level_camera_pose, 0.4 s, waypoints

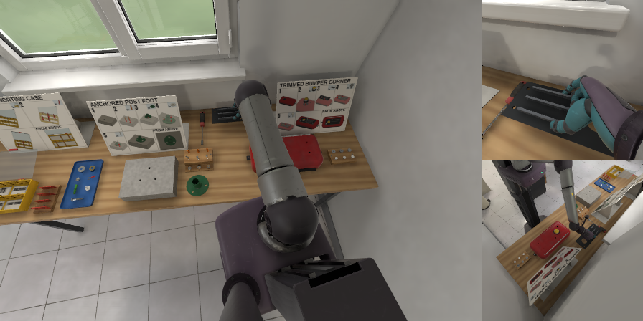R -37 845 755, -57 82 -5, -10 -1 99, 43, tips 14 6 124, 14 84 125, 6 44 64, -10 41 57, -22 41 52. Base. Camera 954, 0 89 47, 100 0 0
R491711439443582495490499599043t500500500i500500500m500500500r500500500l500500500 B500500500

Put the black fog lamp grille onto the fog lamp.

R493709432445582513523500597028t503537494i504464492m500501499r499501499l500501499
